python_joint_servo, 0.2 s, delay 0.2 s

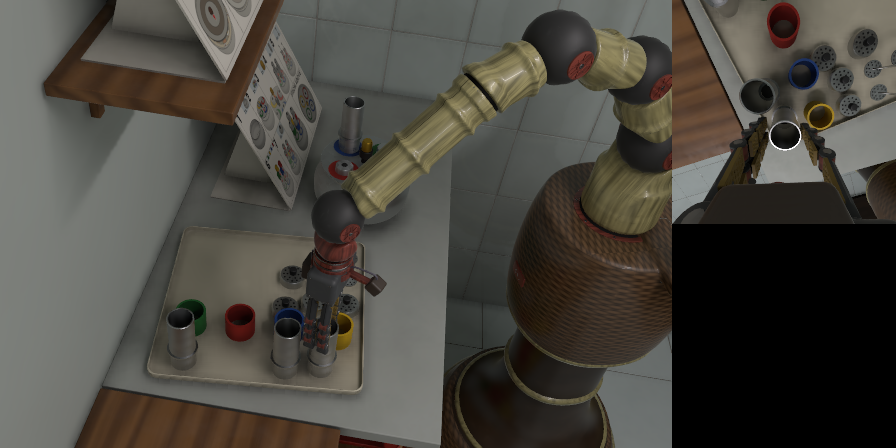R joints -19 35 22 71 0 52 52, 687 228 124, -1 0 -100, -54 -84 1, 53. Torso joints 251. Camera 883 1023 1168, -17 -70 -69, -98 15 9
arm.servo_j([-0.333, 0.613, 0.390, 1.234, -0.001, 0.906, 0.908])
arm.gripper.move(0.053)
torso.move(0.251)

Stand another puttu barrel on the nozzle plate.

arm.servo_j([-0.334, 0.619, 0.390, 1.230, -0.002, 0.909, 0.910])
arm.gripper.move(0.013)
